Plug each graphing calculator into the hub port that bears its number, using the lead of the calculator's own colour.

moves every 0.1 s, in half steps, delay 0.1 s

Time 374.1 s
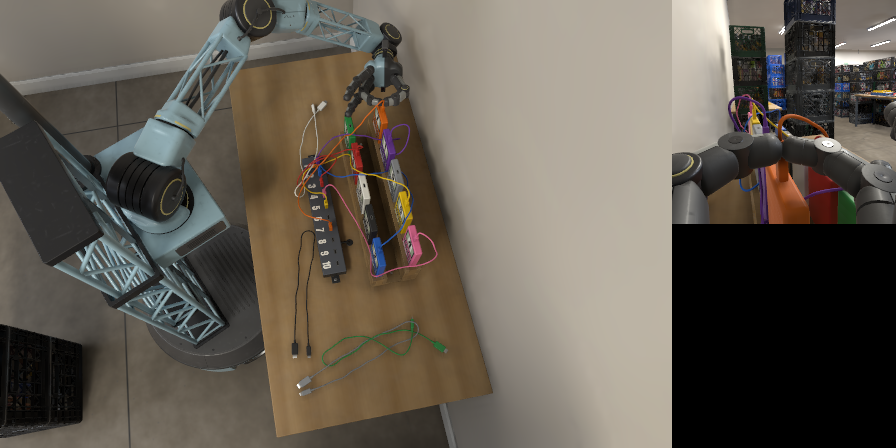C569 R531787452493479403400508505000t500486660i530595676m500508661r470595676e443744486

R503514497
R503506497e496510504
R503504497e497508503
hold
R503504497
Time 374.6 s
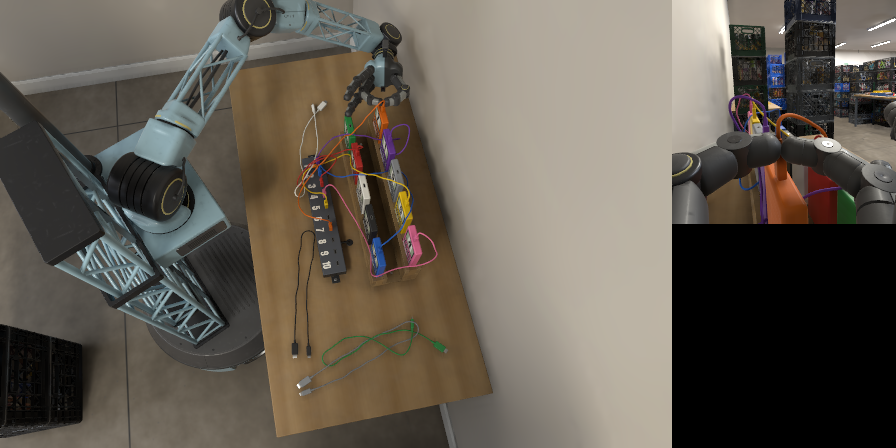C569 R531787452493479402400508505000t500485660i530595676m500507661r470595676e442744487

hold
R501504499t500509495m500488494
R500502500t500503498m500496498
R500498500t500499500m500500501
R500498500m500501500
R500498503t500499500m500501500
R500498508t500498500m500502499
R500498514t500496500m500504500
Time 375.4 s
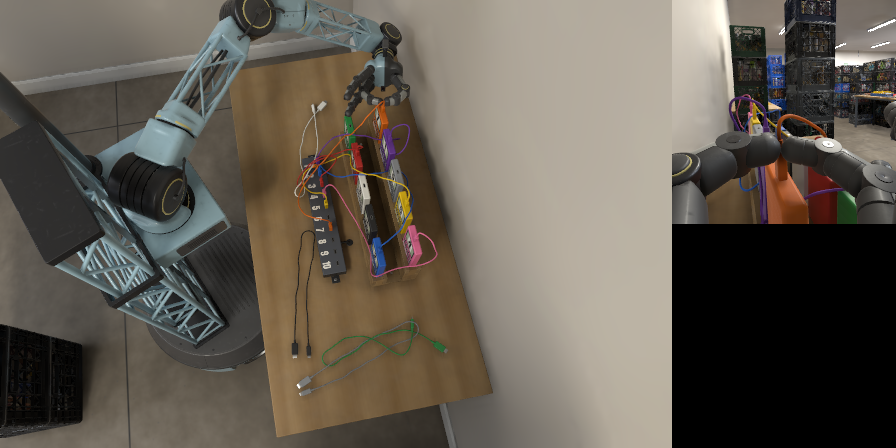C569 R531787453493479403400508505000t500485660i530595676m500508661r470595676e442744487

R501498527t500494499i500510495m500508499r500510495
R501496541t500494499i500517491m500509500r500517491e500524503
R499492549t500497499i500522486r500519489e480550514
R493486552t500499499r500515490e459578524
R486476562500494500500i500512490r500510492e452554523
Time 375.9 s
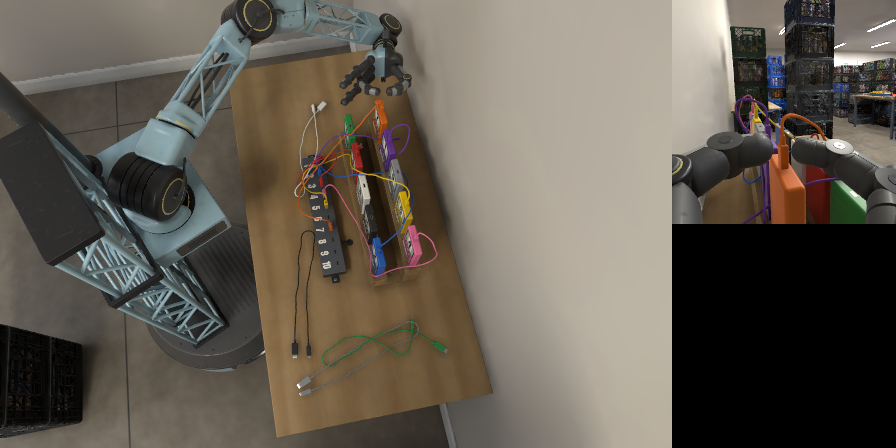C569 R531786461493479403400507505015t500479659i530611668m500517660r470611668e441750488

R480466571501484499500i500508494r500507494e446508520
R479466555504468501500r500507494
R480476531506452503500i500503498
R482482516507446501500e368416524
R484484510508444503500t500501499e367414514
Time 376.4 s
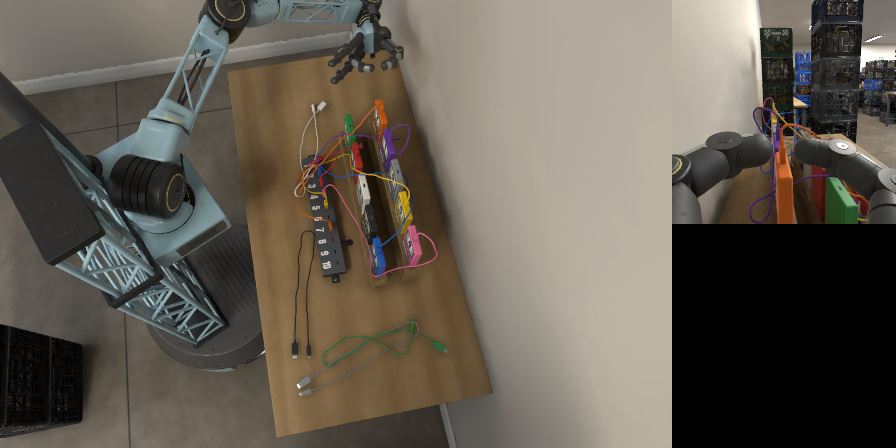C569 R527778476515482403402507484017t500479658i530624657m500518661r470624658e421749495

R487486507508444506500
R484484507508444508500
R486484506508444508500
R486482503510444510500e378428477
R484482501508446511500e383432470
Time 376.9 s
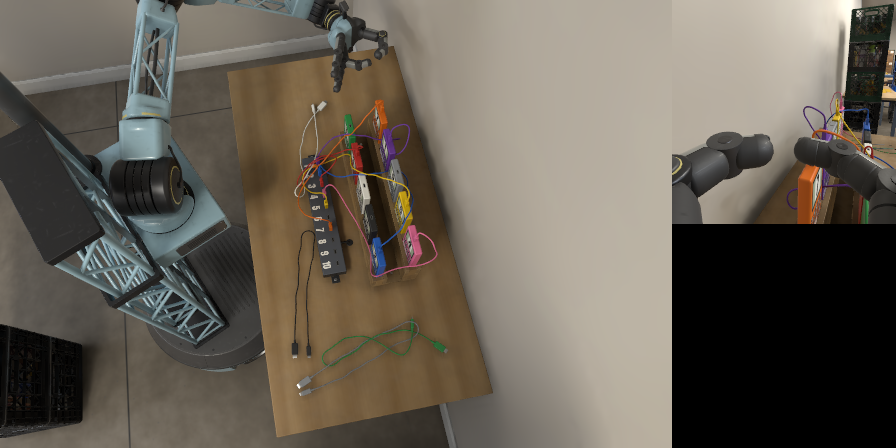C569 R525774479561489422422506438016t500479658i530624658m500518661r470625657e387728496

R483480500508446514500e390436463
R486478497508446517500
R483474494507448518500
R477466494507458524500e414442451
R473460493504468530500
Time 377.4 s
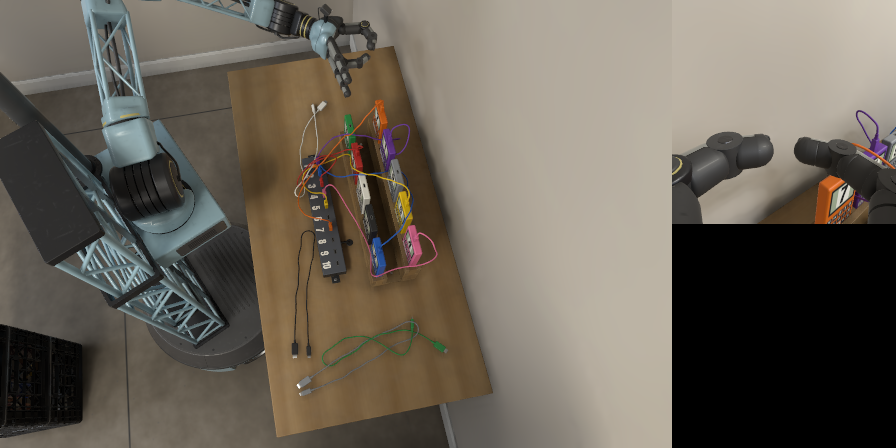C569 R522768481592503460460505408016t500479658i530624658m500518661r470625657e358712487

R475458492506480528500
R482466490506498523500e516386436
R484472493503514517500e535406448
R484474496501520516500e541422456
R484470493503524514500e547430459
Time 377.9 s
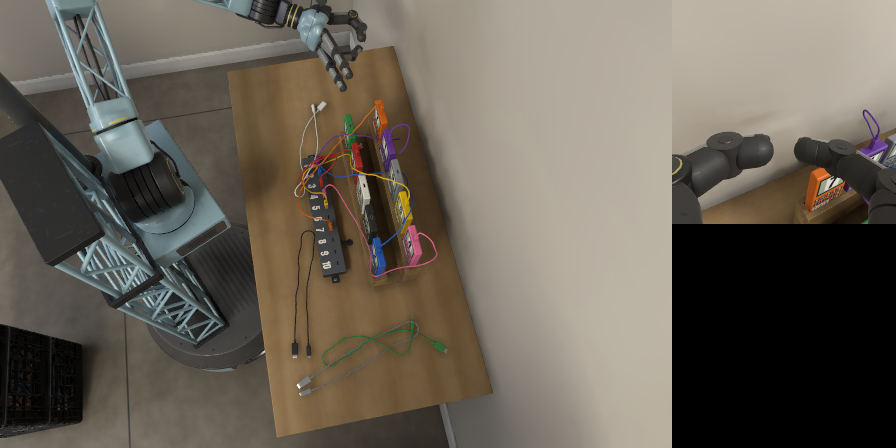C569 R516759479593525472470502405016t500479658i530624658m500518661r470625657e353687471

R483464489506536514500e562436463
R479462487507546516500
R477464486506544514500e568458477
R479468484504536510500
R484474487503528506500
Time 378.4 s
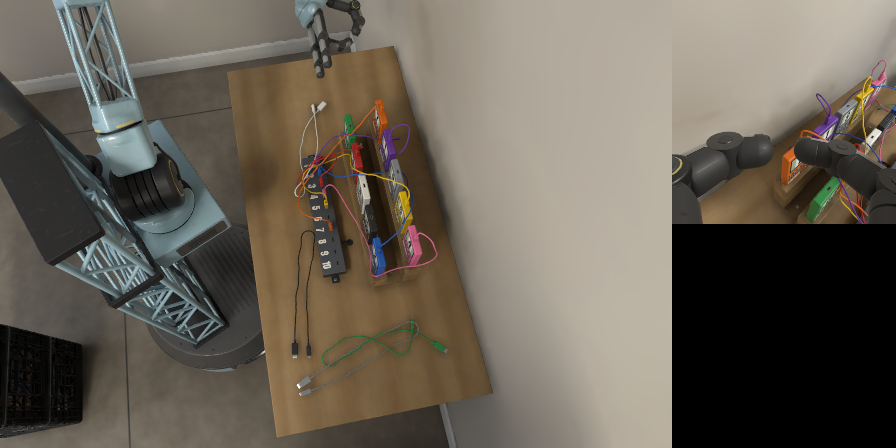C569 R510749476575539447442501419016t500479658i530624658m500518661r470625657e368671461

R489482489501520504500
R494492494
hold
hold
hold
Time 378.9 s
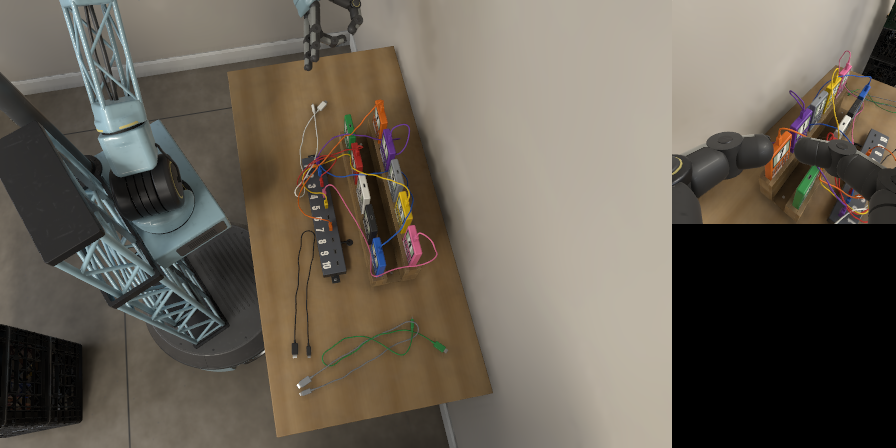C569 R507745473565542437431500428016t500479658i530624658m500518661r470625657e373669460

hold
B499500499
B492500493
B480500483
B468501472
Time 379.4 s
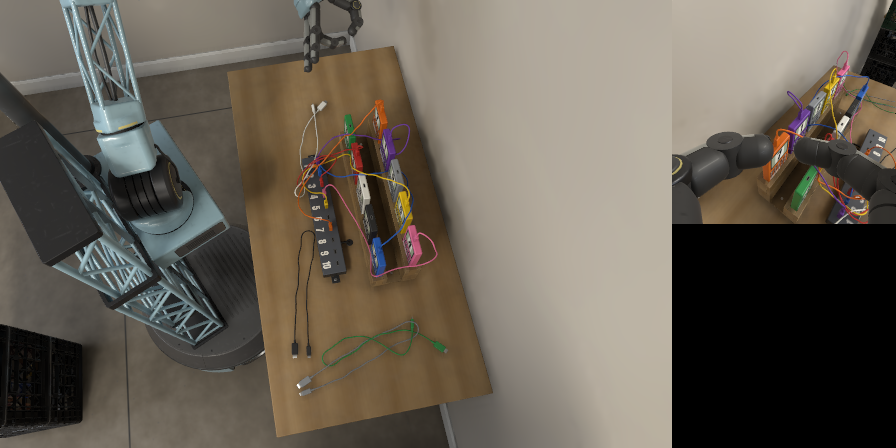C569 R507746471564542436430500429016t500479658i530624658m500518661r470625657e373669459

R500496494 B457501462
B449502455
B442503449
B437503446
R499500499 B435503446
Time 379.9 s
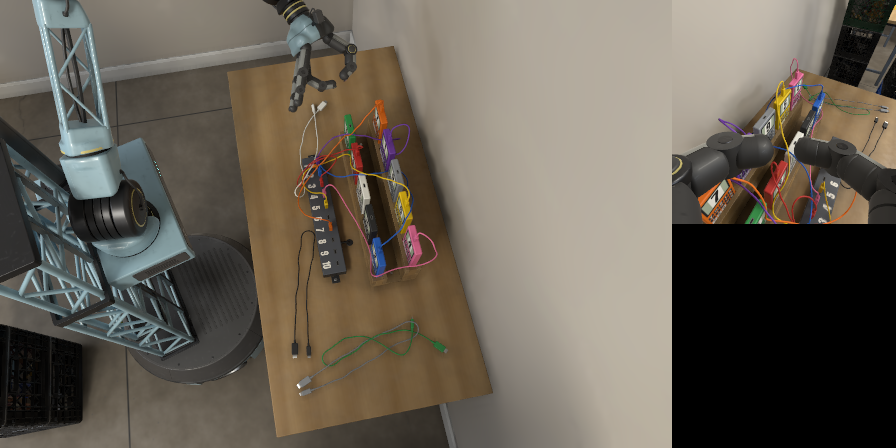C569 R500745434553542427419500441016t500479658i530624658m500518661r470625657e366669446

B437503446
B441503449
B446503454
B454502462
B464501471
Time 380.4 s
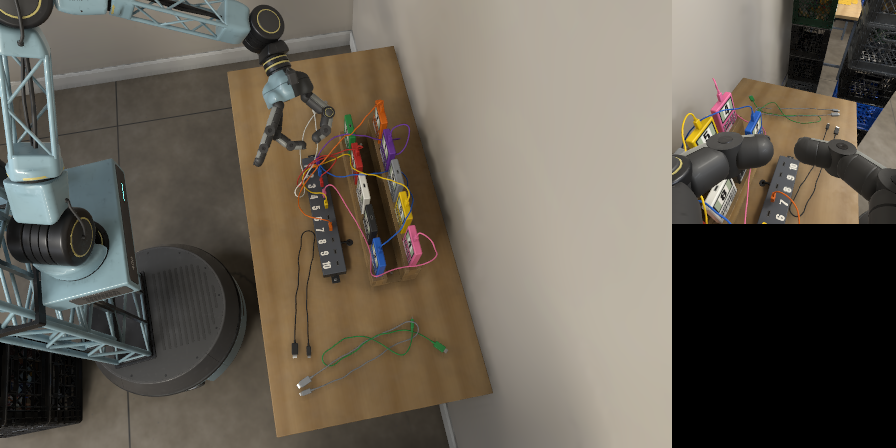C569 R483745392538542418409500458016t500479658i530624658m500518661r470625657e354669430

B476501480
R503502503 B488501489
R503502503
hold
hold
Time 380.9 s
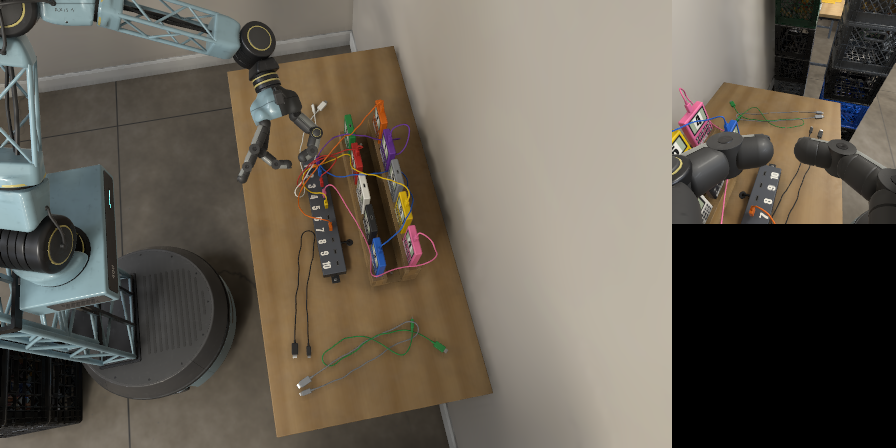C569 R477745383534542416407500462016t500479658i530624658m500518661r470625657e348669425

hold
R494490503500496503500 B500500500
R489484503501488507500
R487496484504470516500
R493516465504452524500e459434425
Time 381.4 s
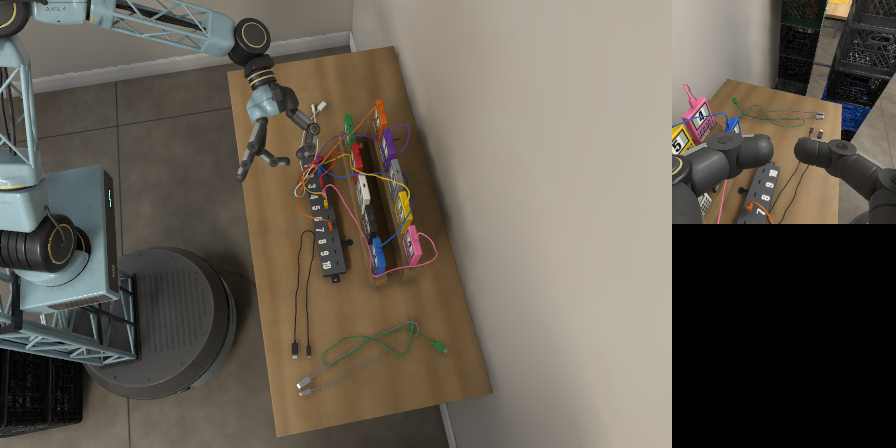C569 R475743383538544419410497456016t500479658i530624658m500518661r470625657e346666422

R497528455503442528500e459434414
R499530456500440528500e470432400
R501534453499438527500e483434390
R503536449497436525500e492442387
R500538449494434525500e497450390
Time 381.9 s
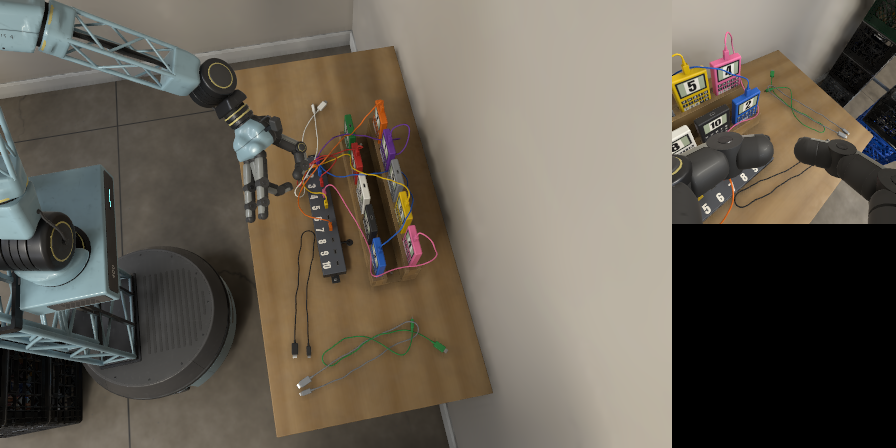C569 R476752372563557447449478417016t500479658i530624658m500518661r470625657e338648398

R501538448493436524500e503460398
R501532456496448518500e507476428
R501524467496464513500
R501518476496472510500
R504516476497474508500
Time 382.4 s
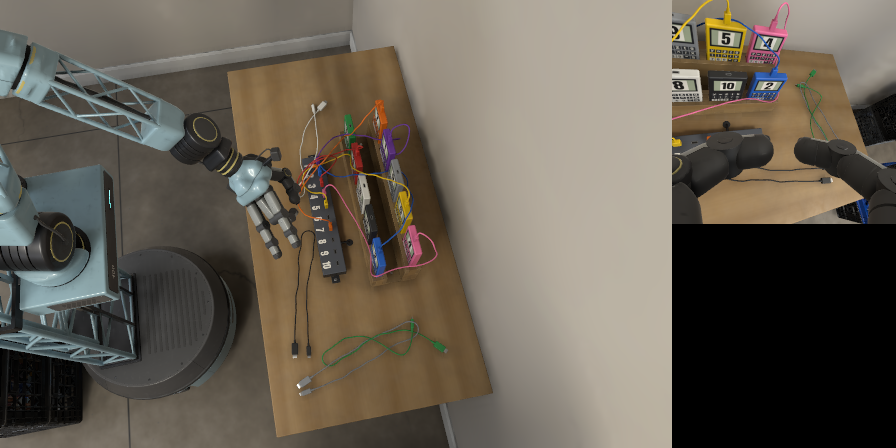C569 R476760362571566475497468405016t500479658i530624658m500518661r470625657e339640377

R503516475497474508500e510498484
R501512482497480506500e511496477
R500508489497488503500e511494472
R500506492499494501500e510494473
R501506493499496501500e510496476
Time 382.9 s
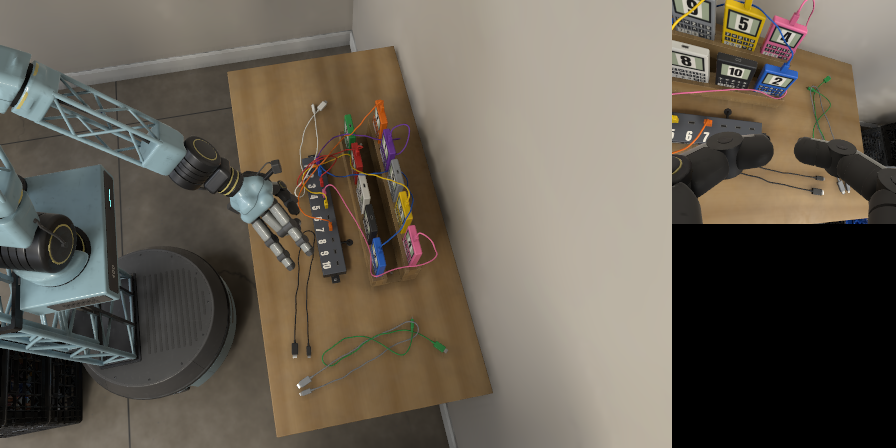C569 R477764357570570486516465408016t500479658i530624658m500518661r470625657e341639371

R501504496500494503500e508496477
R500504494500494503500e506496477
R501504493499494501500e508496477
R501506493499494501500e508496477
R501506493500494503500
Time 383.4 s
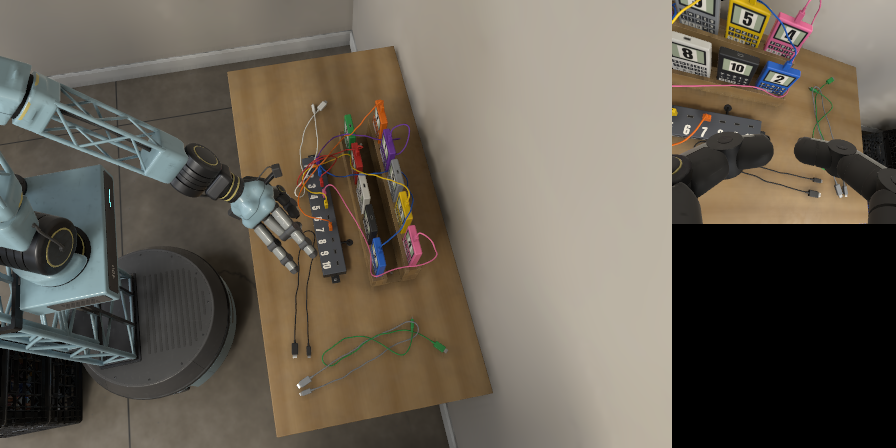C569 R477765355570571489521465409016t500479658i530624658m500518661r470625657e344638365

R499504493499494501500
R500504494499492501500
R501504493499494501500
R501504493500494503500
R501506496500494503500
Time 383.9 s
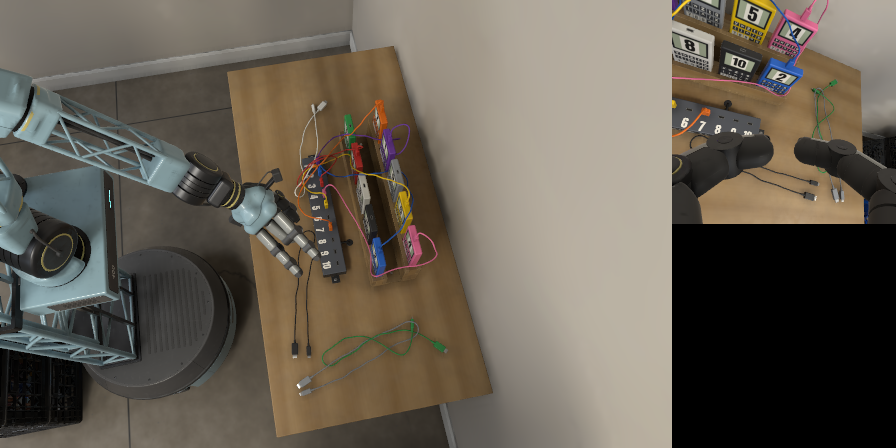C569 R477766354569572492527464411016t500479658i530624658m500518661r470625657e346637359

R501506493499494501500
R501504493499494501500
R500502494499494501500
R500504494499492501500
R501506493500492503500
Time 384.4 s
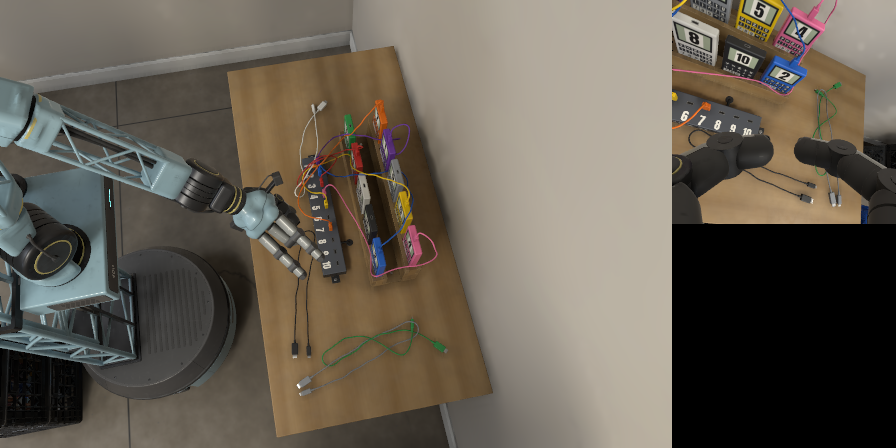C569 R477768352568573495533463413016t500479658i530624658m500518661r470625657e347636355

R501506493500494503500
R500504494499494501500
R500502494499494501500
R500504492500494503500
R500506494500494503500
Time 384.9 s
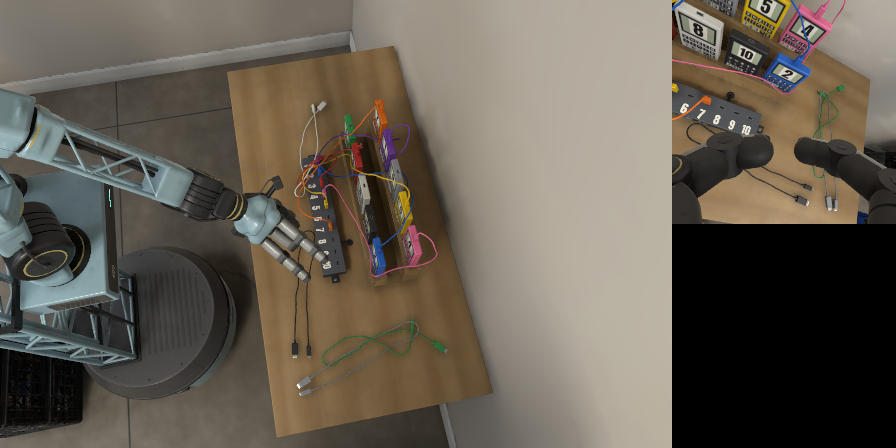C569 R477769350567574498539463416016t500479658i530624658m500518661r470625657e349636350

R500506494
R500504494500496500500
R501504496499494501500
R501502493499494501500
R500502494500494500500
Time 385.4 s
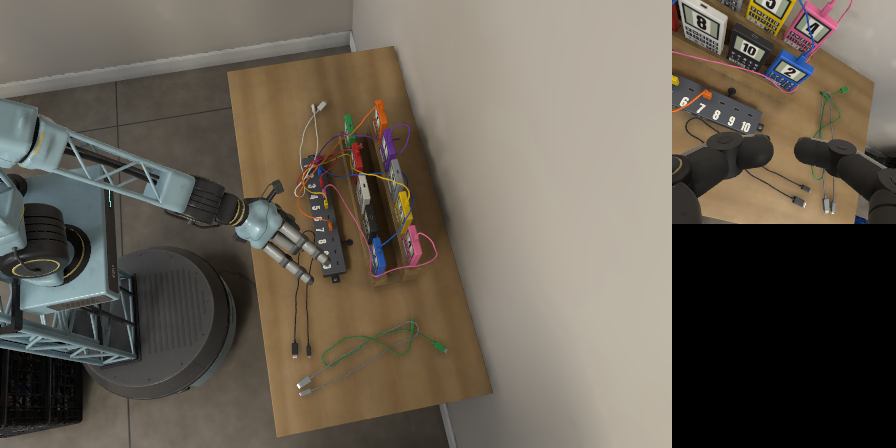C569 R478771349566575500543462418016t500479658i530624658m500518661r470625657e351636346

R500504494499494501500
R500506494
R501506496500496503500
R500504494500494503500
R501504493500494500500
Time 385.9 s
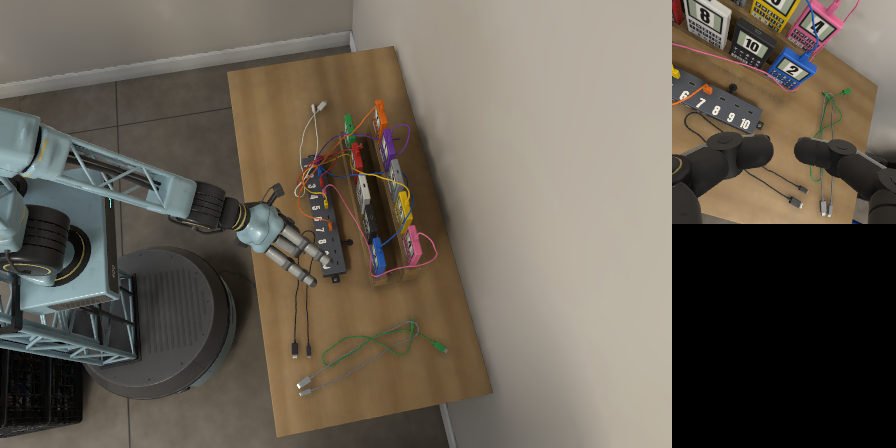C569 R478772347565576503548462421016t500479658i530624658m500518661r470625657e352637341

R500502494500494500500
R500504494499494501500
R500506494499494501500
R501506496499496501500
R503504494499496501500
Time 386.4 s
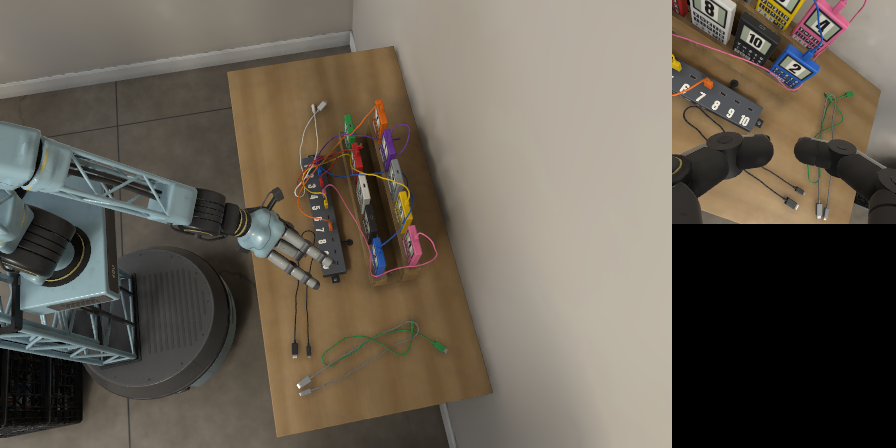C569 R478773345564577505552462423016t500479658i530624658m500518661r470625657e354637336

R501502496499494501500
R501502493
R501504493500496500500
R501504496499494501500
R501506493
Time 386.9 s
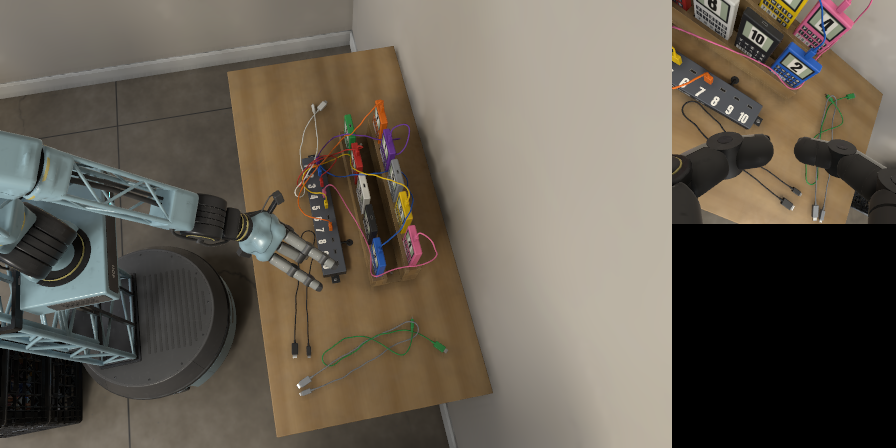C569 R478774344563578506555461426016t500479658i530624658m500518661r470625657e355637333

R501504496500496503500
R500504494500494503500
R500504492499494501500
R501504493500496500500
R503512486497490503500
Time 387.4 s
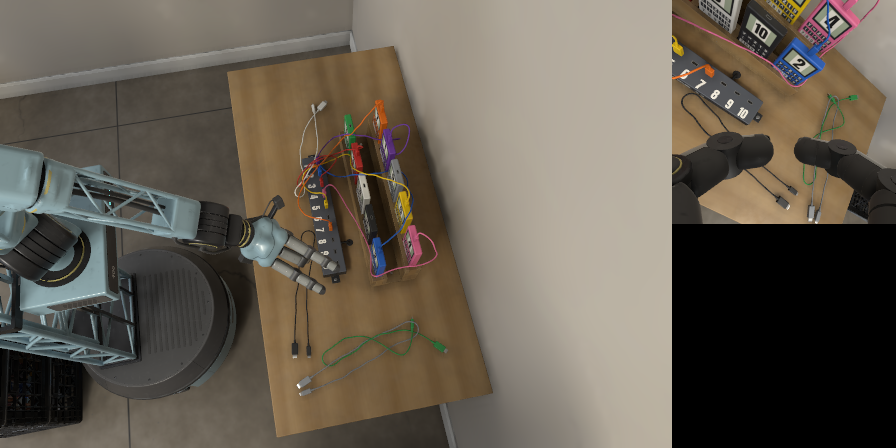C569 R478776342561579508559462429016t500479658i530624658m500518661r470625657e356638328

R504522467494484506500
R506530460493482507500
R507530462493480507500
R506534458492478508500
R507552434489478511500
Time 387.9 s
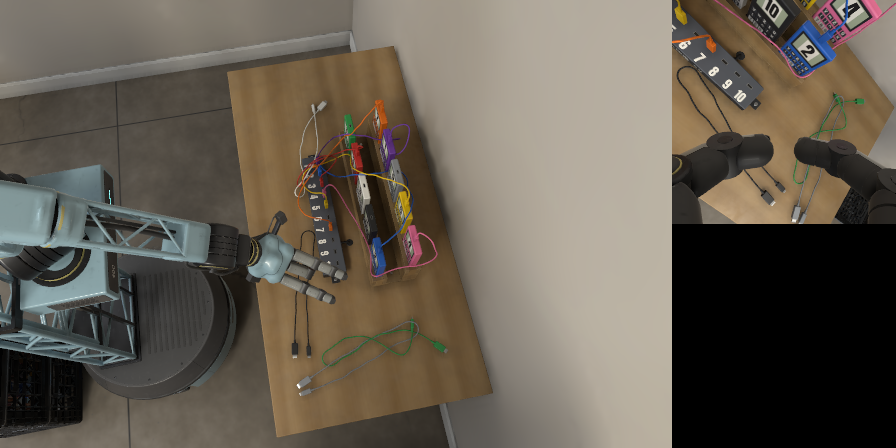C569 R479782333555583513572462442016t500479658i530624658m500518661r470625657e361641315

R511566418487478516500
R513572414487484518500
R511572412486494520500
R511570415486504520500
R511568418489516523500
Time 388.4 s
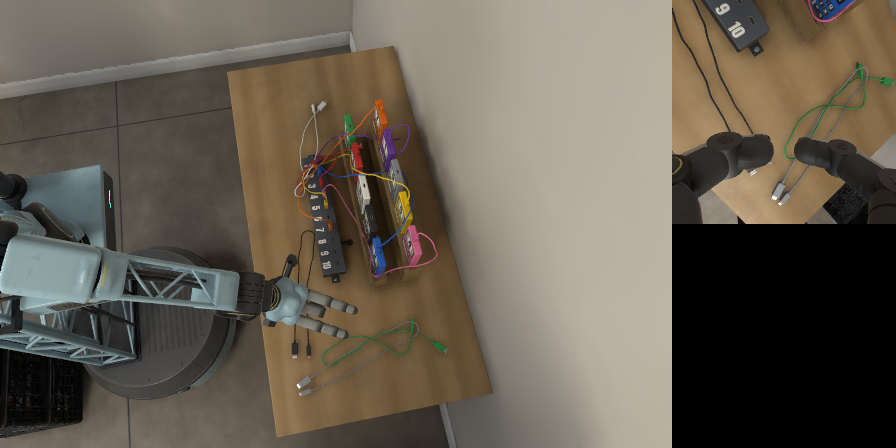C569 R482803309537592509585470456016t500479658i530624658m500518661r470625657e379653300

R510566419490530524500e575534518
R511564421490540527500e579538525
R511564421490546530500e588544534
R514564424490548530500e592554533
R514564426489544531500e592564521
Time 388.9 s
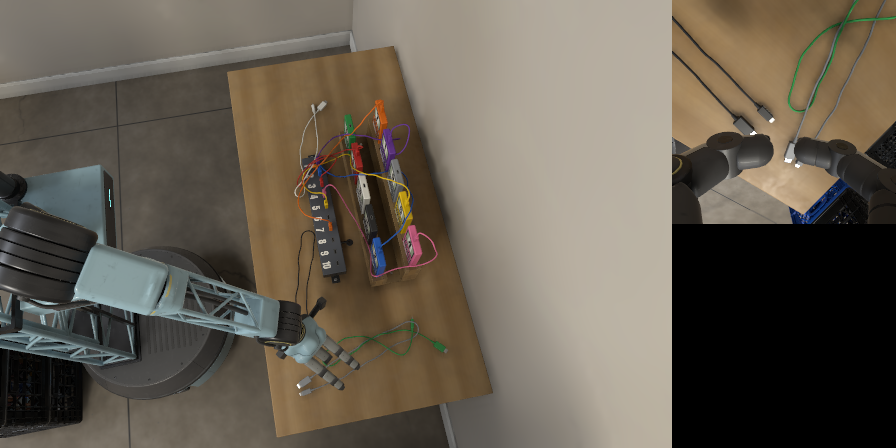C569 R483819289515599495573486433016t500479658i530624658m500518661r470625657e396662303

R511564432490536530500
R510562445492524523500
R507558462493512513500
R504546479494504506500
R501534490
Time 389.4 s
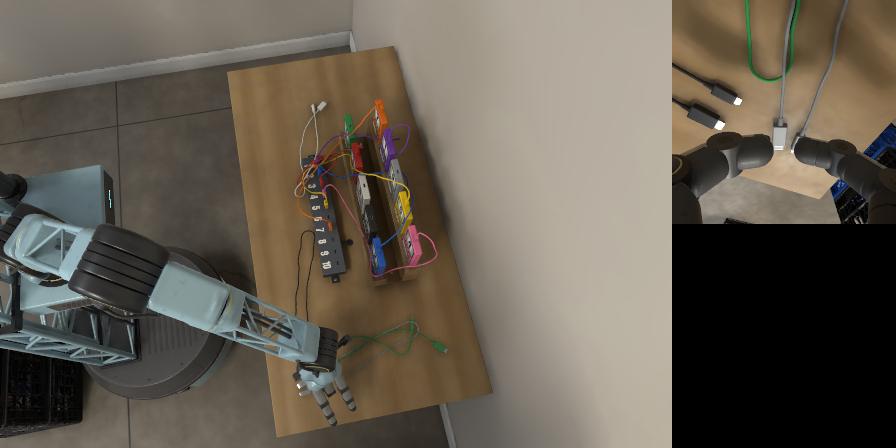C569 R485836273493599489557495418016t500479658i530624658m500518661r470625657e416679303

R500520497
hold
hold
hold
hold
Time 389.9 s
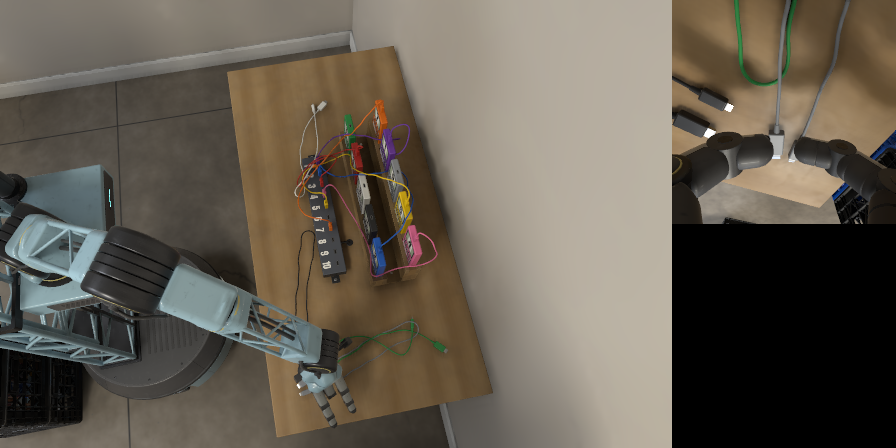C569 R485839273493599488557494418016t500479658i530624658m500518661r470625657e419683303

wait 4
R494520500
R489538500
R490544499
R496536499
R499526501
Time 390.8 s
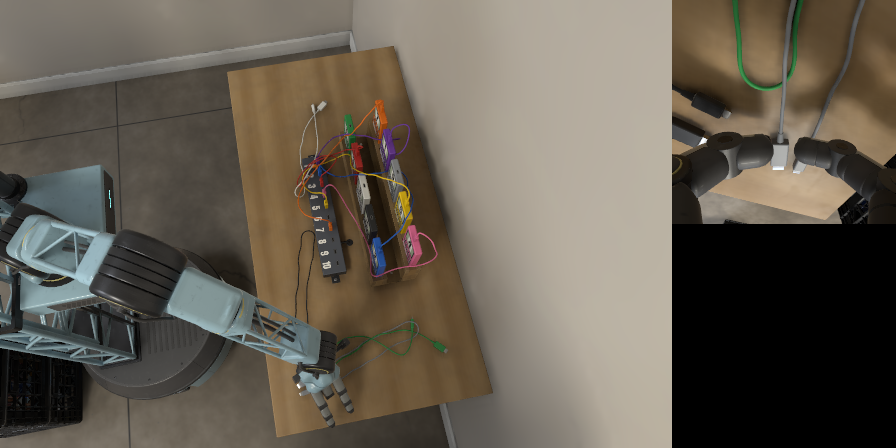C569 R484847273493599488557494418016t500479658i530624658m500518661r470625657e423687302

R499520501
R500512500
R500508500
R500504500
Rt500500501
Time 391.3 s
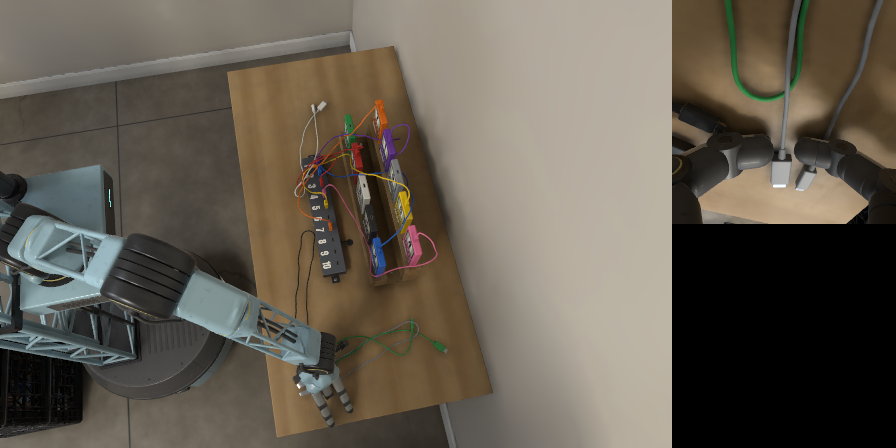C569 R484851273493599488557494418016t500480657i530624658m500518660r470625657e424689302

hold
Rm500500499
Rt500501501m500498499
Rt500504501m500495500
hold
Rt500504500m500495500
Rt500503501m500495500
Rt500503501m500495500
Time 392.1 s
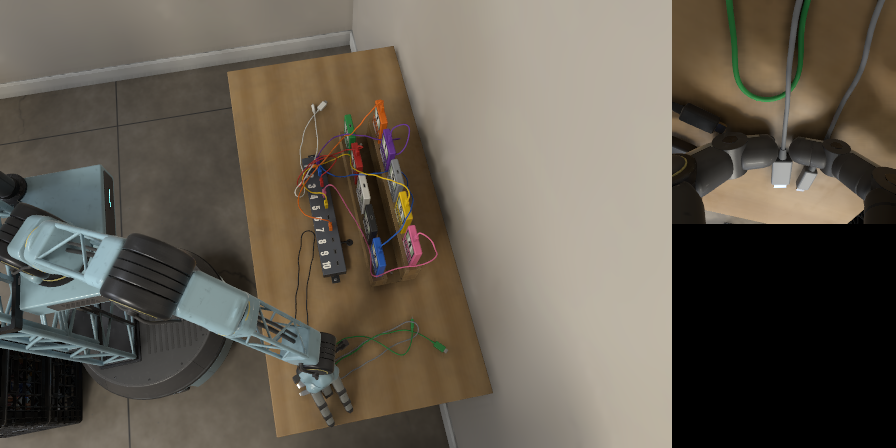C569 R484851273493599488557494418007t500483657i530624658m500514660r470625657e424689302

Rt500503501m500495500
Rt500504501m500496500
hold
R500496500t500500499m500497498
R500490500496500499500t500502498i500498502m500494496r500497502
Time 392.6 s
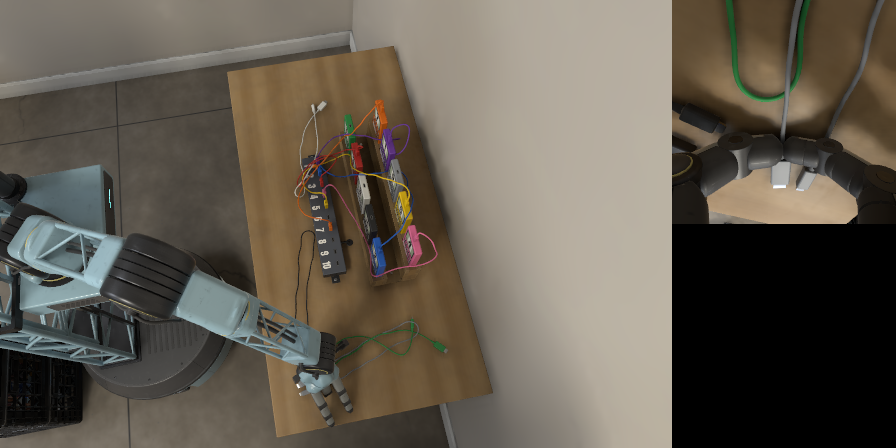C569 R484851273493599488557494418000t500487658i530624658m500509661r470625657e424689302

R500482500493498496500i500495504m500493497r500495505
R499474501489498492500i500493506m500494498r500493506
R497472500487498490500t500502499i500493505m500496498r500492506
R497474503489498492500t500503499i500494505m500496498r500492506e492474540
R500484503493498496500i500495503r500494504e494486523
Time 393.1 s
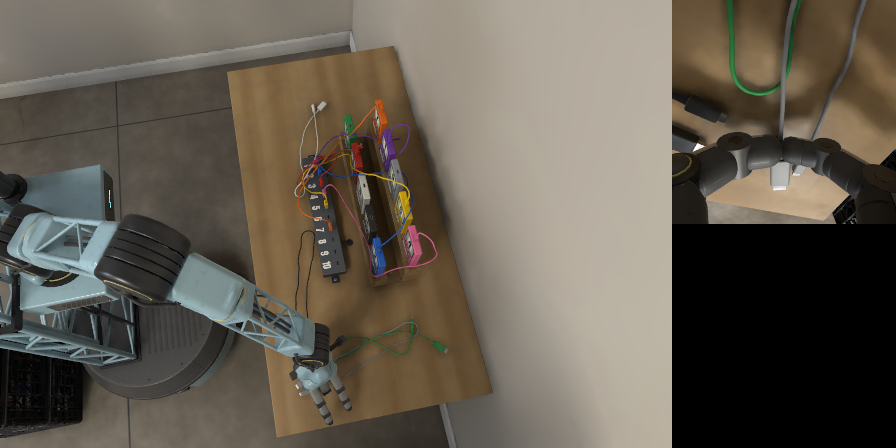C569 R483846273498598481557485420000t500486658i530617664m500507660r470617663e423684310

Ri500495503r500494504e499496510
Ri500499501r500494504
Rr500495503
R499498504
R496500524r500497501
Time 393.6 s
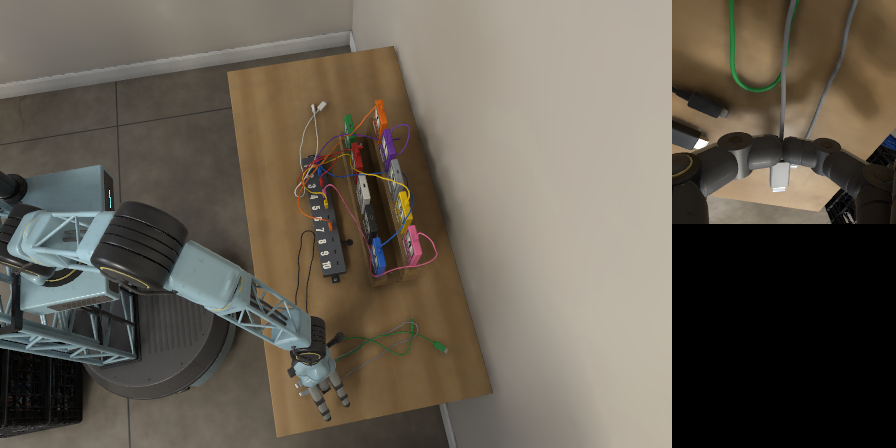C569 R483844273500597477558481421000t500487658i530610669m500507660r470608670e422682313

R490498552
R484498586
R482498609501502499500
R479500617504506499500m500495497e493480561
R476498617506512497500i500501499r500500501e492480554
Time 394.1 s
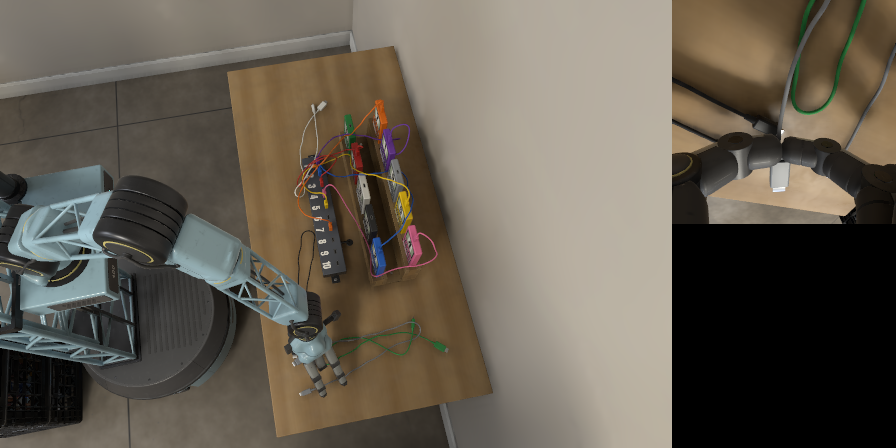C569 R481843290501598478557481420000t500487658i530612667m500507660r470604671e422678325

R477498616508520497500t500503498i500499500m500494497r500498502e492482557
R480494616507526496500t500504498i500498501m500493496r500495503e490486564
R480490613503530497500i500499500
R479488606501530496500t500505497i500502499m500492495r500495502
R484488586501524484500t500506497i500503498m500491495r500495502
